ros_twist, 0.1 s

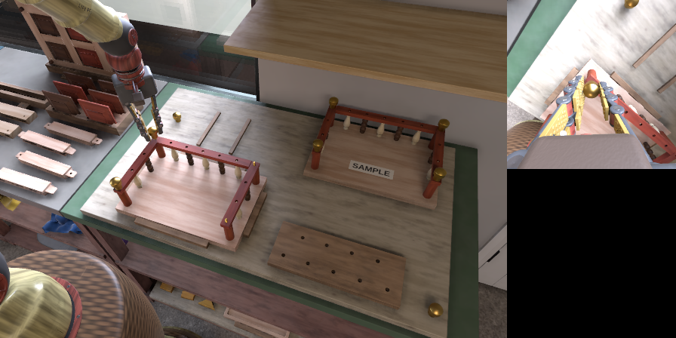R 567 -53 954, 0 0 -100, 49 -87 0, 24. Camera -93 -439 1623, 62 11 -77, 11 -99 -5

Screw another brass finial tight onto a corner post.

twist: {linear: {x: 0.003, y: 0.003, z: -0.024}, angular: {x: 0.00, y: 0.00, z: 0.00}}
gripper: {position: 0.014}
